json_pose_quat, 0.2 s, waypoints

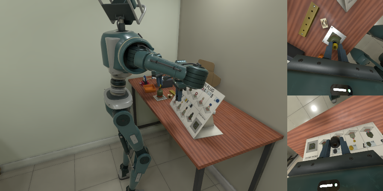R 308 -207 165, 1 0 -100, 14 99 0, 30. L 322 121 123, 7 -16 -98, -91 -42 0, 18. Base. Camera -174 -1050 674, 26 85 -46, 95 -31 -3
{"right": {"position": [0.308, -0.207, 0.165], "rotation": [0.004, 0.071, 0.997, 0.000], "gripper": 0.030}, "left": {"position": [0.322, 0.121, 0.123], "rotation": [0.047, 0.838, -0.539, 0.075], "gripper": 0.018}, "base": [0.000, 0.000, 0.000]}

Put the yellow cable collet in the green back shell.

{"right": {"position": [0.308, -0.207, 0.166], "gripper": 0.021}, "left": {"position": [0.322, 0.121, 0.112], "rotation": [0.048, 0.839, -0.536, 0.076], "gripper": 0.012}}
